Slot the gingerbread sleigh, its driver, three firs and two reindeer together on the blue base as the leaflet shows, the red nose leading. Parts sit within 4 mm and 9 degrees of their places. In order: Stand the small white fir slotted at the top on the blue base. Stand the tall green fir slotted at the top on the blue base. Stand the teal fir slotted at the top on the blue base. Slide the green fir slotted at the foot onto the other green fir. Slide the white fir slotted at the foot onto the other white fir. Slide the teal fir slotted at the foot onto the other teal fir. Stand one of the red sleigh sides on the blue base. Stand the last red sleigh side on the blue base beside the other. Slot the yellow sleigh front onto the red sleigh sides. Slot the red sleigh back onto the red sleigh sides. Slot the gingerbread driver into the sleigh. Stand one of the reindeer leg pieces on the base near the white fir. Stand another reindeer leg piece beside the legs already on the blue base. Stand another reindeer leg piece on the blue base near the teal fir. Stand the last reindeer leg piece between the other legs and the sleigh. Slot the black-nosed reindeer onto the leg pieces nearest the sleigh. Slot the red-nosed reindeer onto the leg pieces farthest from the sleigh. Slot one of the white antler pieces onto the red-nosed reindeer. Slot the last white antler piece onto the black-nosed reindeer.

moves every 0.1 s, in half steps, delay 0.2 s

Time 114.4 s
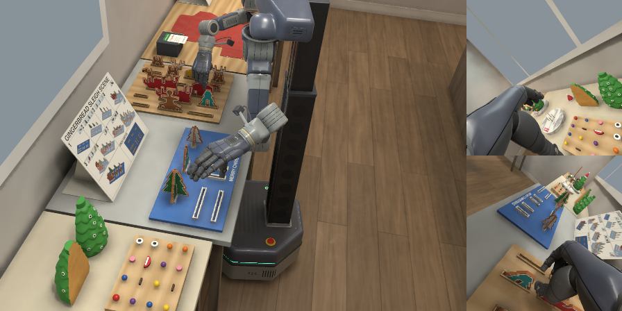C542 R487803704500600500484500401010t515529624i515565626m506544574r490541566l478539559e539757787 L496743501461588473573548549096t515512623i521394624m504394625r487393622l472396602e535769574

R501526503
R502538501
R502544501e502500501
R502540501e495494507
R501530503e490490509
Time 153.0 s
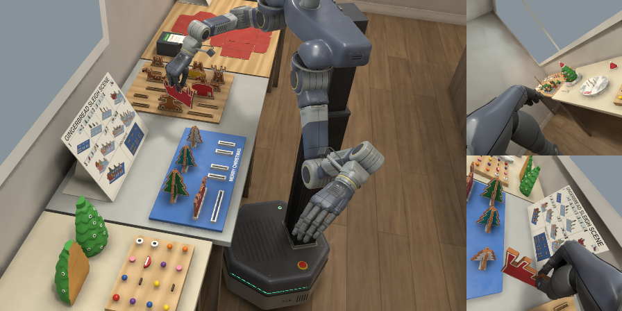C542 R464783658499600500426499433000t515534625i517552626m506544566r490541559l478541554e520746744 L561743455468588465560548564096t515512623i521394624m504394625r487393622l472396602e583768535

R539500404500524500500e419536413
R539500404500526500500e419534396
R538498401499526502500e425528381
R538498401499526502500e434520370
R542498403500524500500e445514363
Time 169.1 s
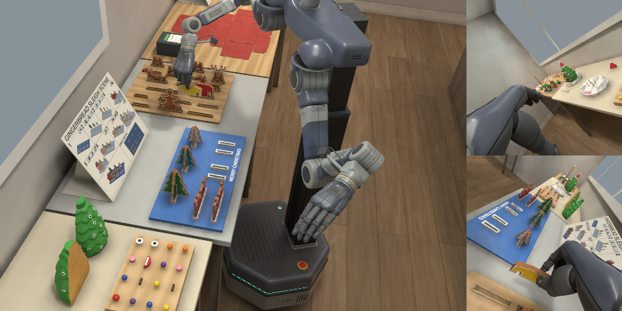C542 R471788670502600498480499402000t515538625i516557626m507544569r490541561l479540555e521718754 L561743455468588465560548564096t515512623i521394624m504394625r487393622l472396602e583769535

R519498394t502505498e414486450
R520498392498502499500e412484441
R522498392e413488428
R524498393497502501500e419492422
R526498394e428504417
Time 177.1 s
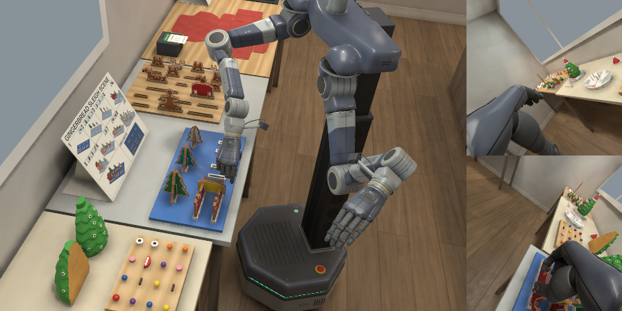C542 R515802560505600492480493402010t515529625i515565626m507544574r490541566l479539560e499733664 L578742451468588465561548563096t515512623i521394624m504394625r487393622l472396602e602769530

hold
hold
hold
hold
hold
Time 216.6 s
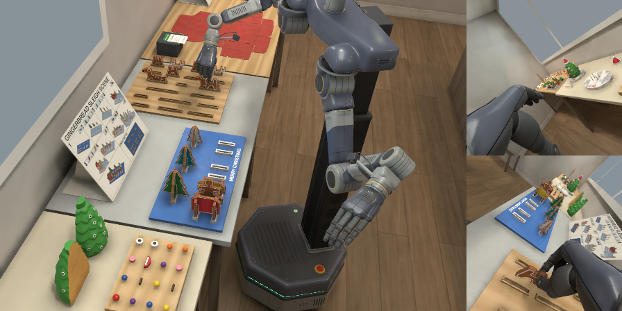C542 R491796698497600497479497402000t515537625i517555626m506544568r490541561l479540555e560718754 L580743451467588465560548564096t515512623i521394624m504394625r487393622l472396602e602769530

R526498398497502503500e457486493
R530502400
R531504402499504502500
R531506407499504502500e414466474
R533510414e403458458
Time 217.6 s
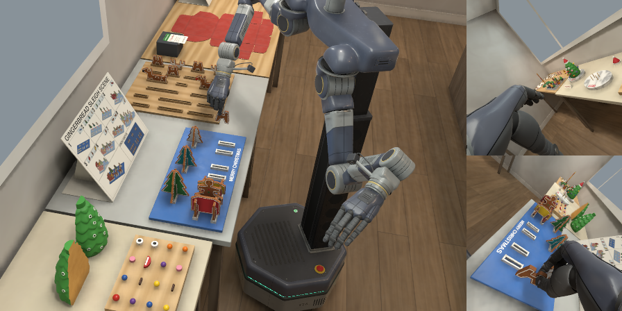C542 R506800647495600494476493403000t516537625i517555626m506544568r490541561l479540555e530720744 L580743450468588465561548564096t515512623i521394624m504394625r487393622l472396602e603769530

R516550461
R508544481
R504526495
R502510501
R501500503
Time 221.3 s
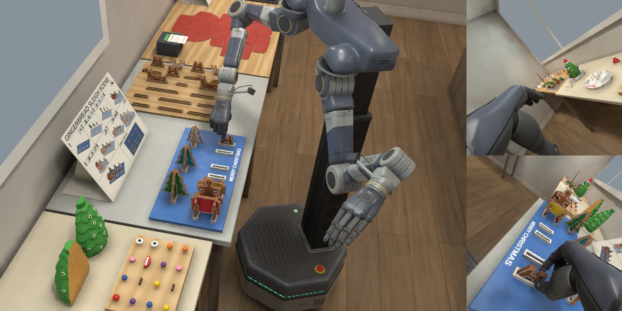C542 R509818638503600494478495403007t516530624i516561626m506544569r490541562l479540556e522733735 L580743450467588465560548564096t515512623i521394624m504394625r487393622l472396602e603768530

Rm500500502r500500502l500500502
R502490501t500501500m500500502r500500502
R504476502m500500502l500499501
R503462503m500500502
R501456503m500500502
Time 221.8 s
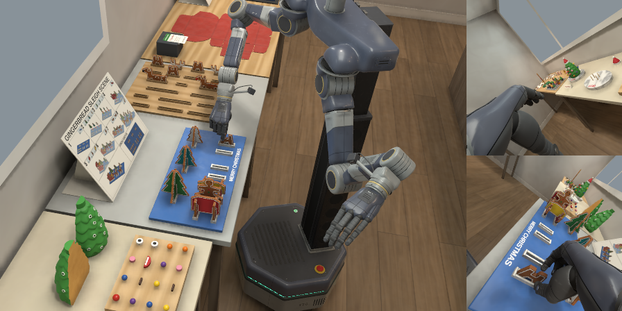C542 R509816637503600494478494403011t516529625i515565625m507543572r490540566l478540559e522732736 L580743450467588465560548564096t515512623i521394624m504394625r487393622l472396602e603768530

R502460501
R502470501
R501484503
hold
hold
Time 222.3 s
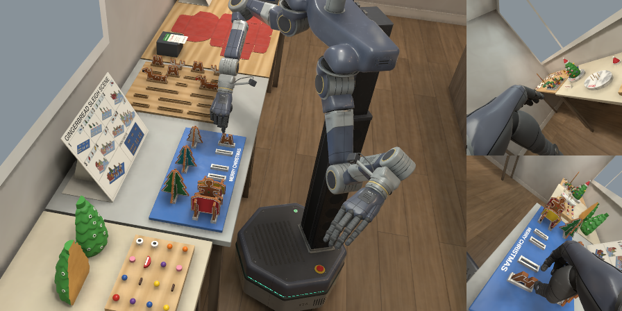C542 R509807637503600494478494403010t516529625i515565625m507543574r490540566l478539559e522727737 L580743450467588465560548564096t515512623i521394624m504394625r487393622l472396602e603769530

hold
B504495500
B511485500
B519474501
B525466501
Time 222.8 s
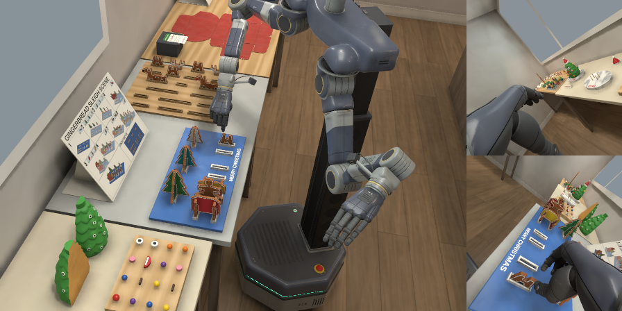C542 R508807639502600494478495403010t516529625i515565625m507543574r490540566l478539559e520727739 L579743451467588465560548564096t515512623i521394624m504394625r487393622l472396602e600768532

B531458500
B535453500
B537450500
B537450501
B536451501
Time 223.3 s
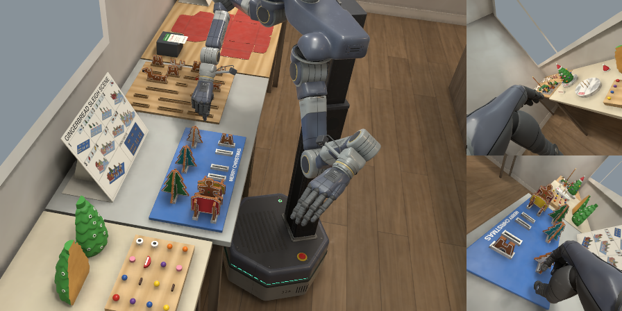C542 R485807659503600494478494403010t516529625i515565625m507543574r490540566l478539559e498726758 L556742472468588465560548564096t515512623i521394624m504394625r487393622l472396602e579769551

B534455500
B529461500
B523469500
B516478500
B509489500
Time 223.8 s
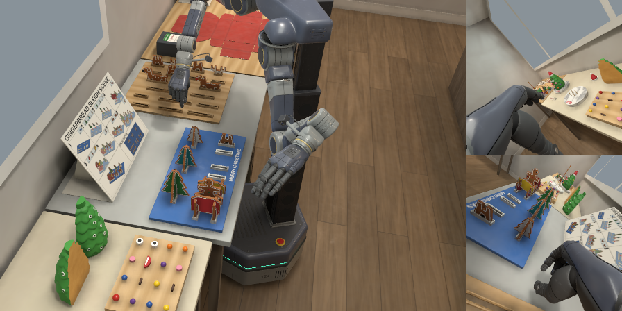C542 R463807678503600493478494403010t516529625i515565625m507543574r490540566l478539559e476727777 L534742491468588464560548564096t515512623i521394624m504394625r487393622l472396602e557768570

hold
hold
hold
hold
hold
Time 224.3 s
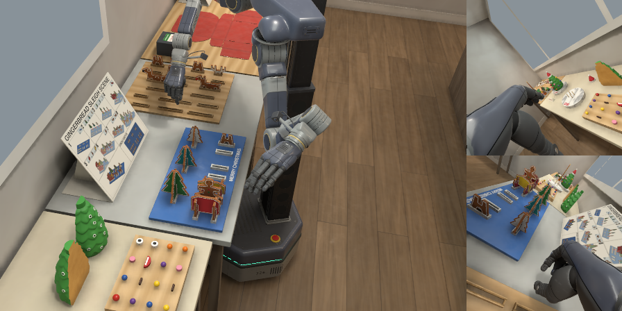C542 R461807679503600494478495403010t516529625i515565625m507543574r490540566l478539559e473727779 L533743492467588465560548564096t515512623i521394624m504394625r487393622l472396602e555768572

hold
hold
hold
hold
R499488508
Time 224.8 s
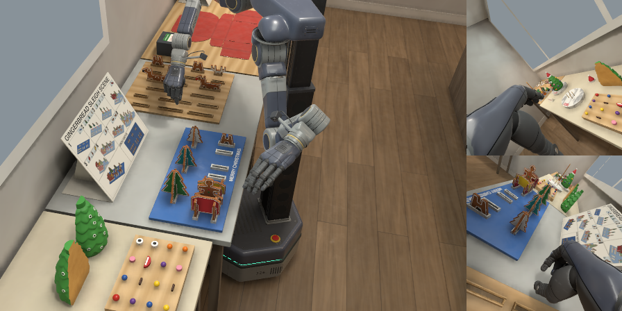C542 R461807679503600494478494403010t516529625i515565625m507543574r490540566l478539559e473727779 L532743492468588465560548564096t515512623i521394624m504394625r487393622l472396602e554769572

R494476521
R486474546500498500500
R479478569502498501500e521426523
R467484586e568480549 L501498503
R468490595502500501500e597522559
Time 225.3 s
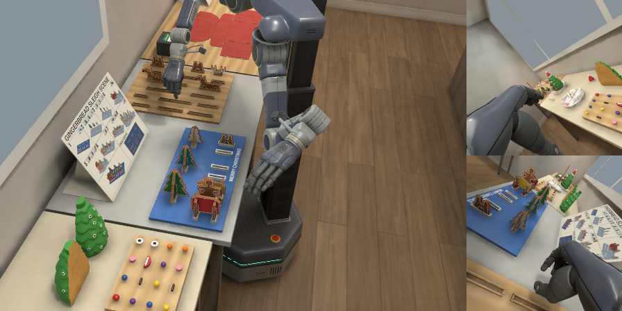C542 R456802691502600495479496402010t516529625i515565625m507543574r490540566l478539559e475713782 L532743492468588465560548564096t515512623i521394624m504394625r487393622l472396602e554769572

R469494598e597534548
R467498597502496501500e580528532
R465500596e563520521
R465500596502498501500e550514514
R466500599502498501500e539510509
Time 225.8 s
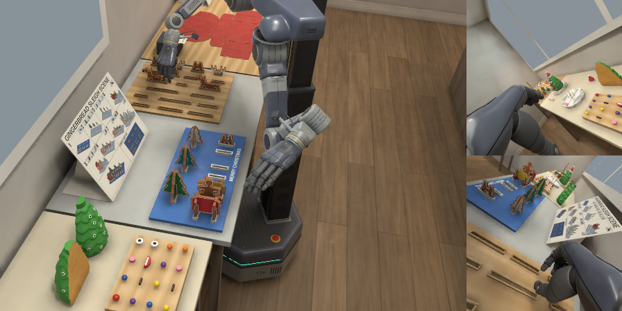C542 R448801714502600496480496402010t516529625i515565625m507543574r490540566l478539559e498720793 L532742493468588465560548564096t515512623i521394624m504394625r487393622l472396602e554768572

R466500599e528510505
R467500597502498501500e516508502
R467500597504498502500e508504501
R466500599e498502499
R465500598
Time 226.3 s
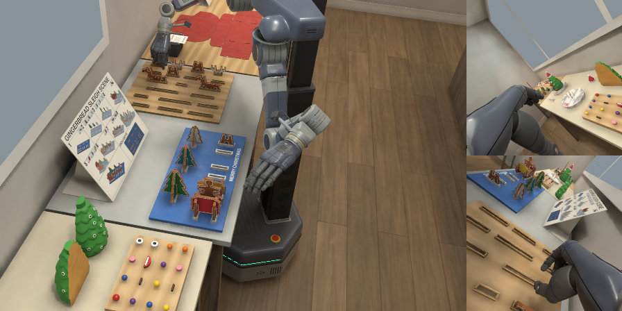C542 R438801741501600497481497402010t515529625i515565625m507543574r490540566l478539559e506723795 L532743492468588465560548564096t515512623i521394624m504394625r487393622l472396602e554769572

R465500596504498502500
R467504597e479506494
R467508597e465506490
R466512594502498501500e458512485
R470524585e452518480
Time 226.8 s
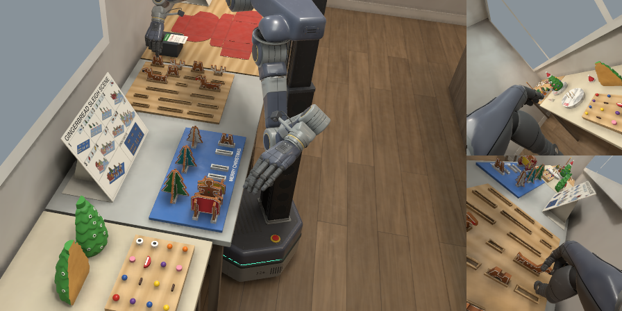C542 R429802768500600498482498402010t515529625i515565625m507543574r490540566l478539559e501725793 L532742492468588465560548564096t515512623i521394624m504394625r487393622l472396602e554768572

R476534570504500502500e453524479
R486536546e464522481
R497532523
R501518509
hold
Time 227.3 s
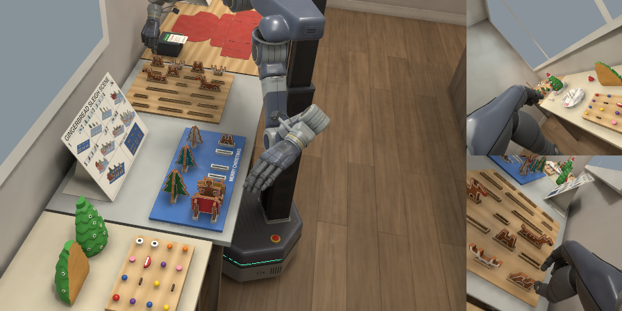C542 R423810783500600499483499401010t515529625i515565625m507543574r490540566l478539559e491731788 L532743493468588465560548564096t515512623i521394624m504394625r487393622l472396602e554769572

hold
R503500499
R502502501
R502516501500498500500
R503530499
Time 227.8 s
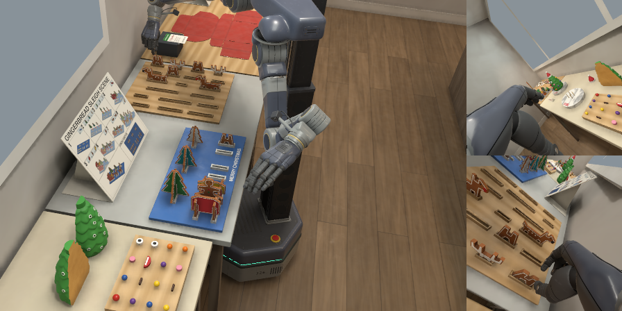C542 R423811784500600500483500401010t515529625i515565625m507543574r490540566l478539559e490731788 L532742493468588465560548564096t515512623i521394624m504394625r487393622l472396602e554769572

R503538499
R502536501
R502520501
R502506501
hold
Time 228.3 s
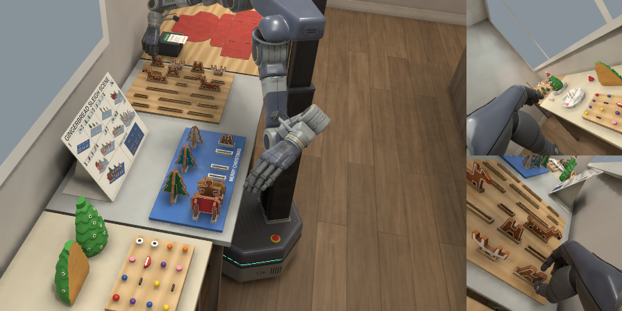C542 R423819783500600500484500401010t515529625i515565625m507543574r490540566l478539559e487736785 L532742493468588465560548564096t515512623i521394624m504394625r487393622l472396602e554769572

Rt500504500i500496500
Rt499505500
Rt499505500i500495500
Rt499505500i500495500
Rt500505500i500495500
Rt500505500i500495500
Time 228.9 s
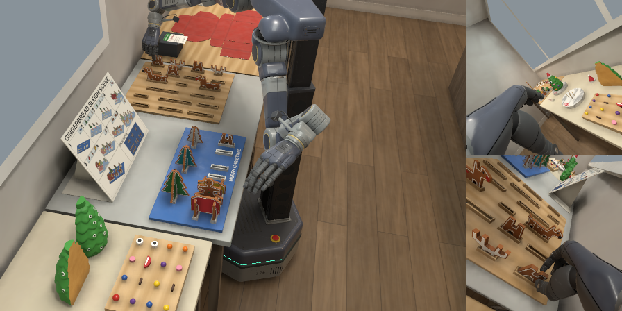C542 R423819784500600500484500401003t515534625i515561625m507543574r490540566l478539559e487737785 L532742493468588465560548564096t515512623i521394624m504394625r487393622l472396602e554769572

Rt501505500i501495500
Rt500501500i500497500
Rt501505498i501495498m500500499r500500499
Rm500500497r500501498l501500498
R502498501t501508498i501494498r500500497
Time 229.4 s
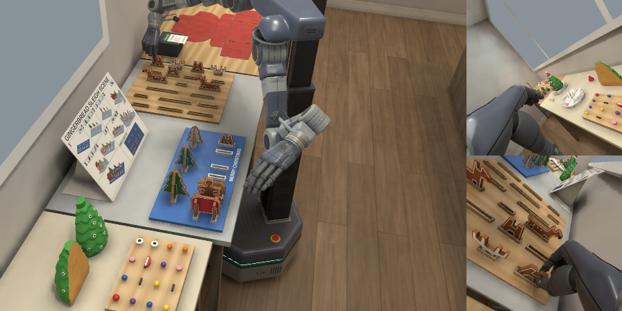C542 R423819784500600500484500401000t515537625i516557626m507543574r490540566l478539559e487736785 L532742493468588465560548564096t515512623i521394624m504394625r487393622l472396602e554769572

R503488499m500500497r500500497l501500497
R503476499m500500497r500500497
R502462501t500506498i501493498l500501498e507474514
R500452500
R500452500
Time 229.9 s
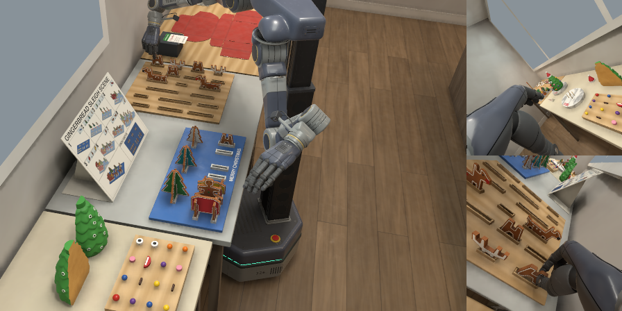C542 R423816783500600500484500401000t515539625i516557626m507544570r490540562l479539556e489733787 L532742493468588465560548564096t515512623i521394624m504394625r487393622l472396602e554768572

R503462499
R503478499
R502492501
hold
hold
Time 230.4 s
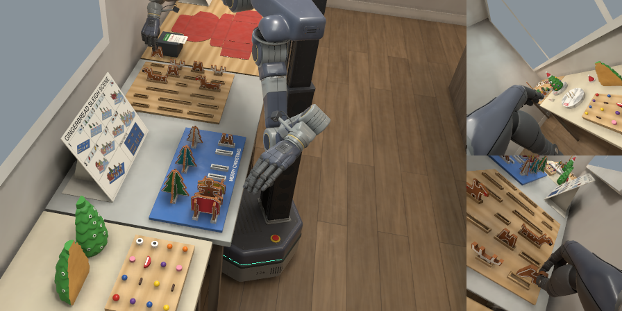C542 R423807783500600500484500401000t515538625i516556626m507544569r490540561l479540555e491729789 L532743493468588465560548564096t515512623i521394624m504394625r487393622l472396602e554768572

hold
hold
hold
R503500499
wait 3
R502482496
R503464486
R505454461e524468516
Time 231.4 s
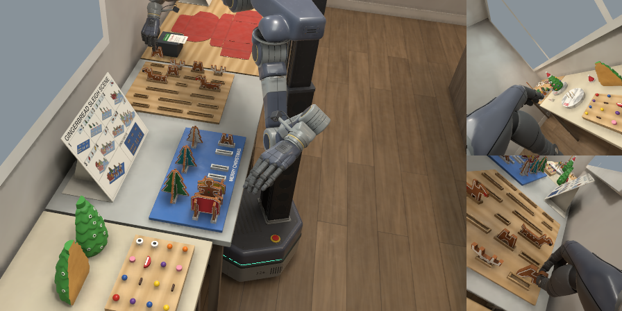C542 R423806783500600500484500401000t515538625i516556626m507544569r490540561l479540555e492729789 L532742493468588465560548564096t515512623i521394624m504394625r487393622l472396602e554768572

R506454433500502500500e530466516
R509464409e525474512
R512478395499500502500e522482509
R515490389e513490505
R516496390497502501500e506494502
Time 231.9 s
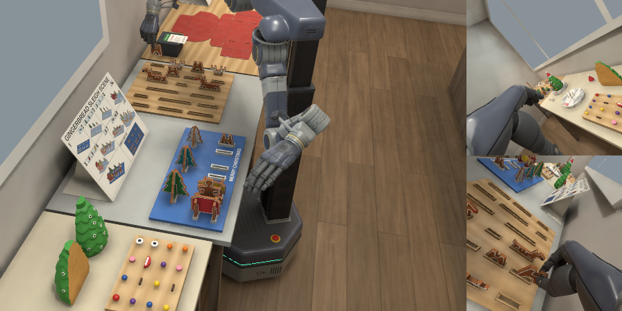C542 R424796767500600500483500401000t515538625i516556626m507544569r490540561l479540555e498721793 L532742493468588465560548564096t515512623i521394624m504394625r487393622l472396602e554768572

R522498392497502501500e502496501
R527500392e494492500
R530500394499500502500e486492497
R536498396499502502500e484490496
R540498395497502503500e477486493
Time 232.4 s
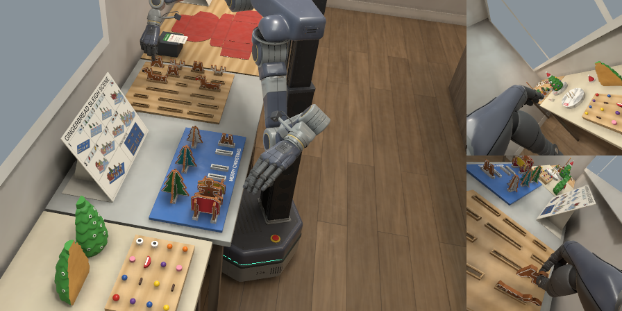C542 R429796737499600500482500402000t515538625i516556626m507544569r490540561l479540555e497719793 L532743493468588465560548564096t515512623i521394624m504394625r487393622l472396602e554769572

R545500400e468480489
R549498401
R552498403
R555500406499502502500e436458467
R558500409e419438450
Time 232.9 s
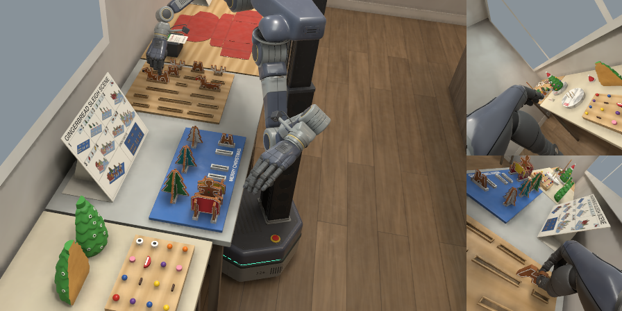C542 R441796708497600499481499402000t515538625i516556626m507544569r490540561l479540555e487713789 L532743492468588465560548564096t515512623i521394624m504394625r487393622l472396602e554768572

R556498419e421448440
R553498427e447502459
R555498427497500501500t502506498m500500499r500501499e483580489 Le500498500
R559500423497502503500e495628491
R563498420
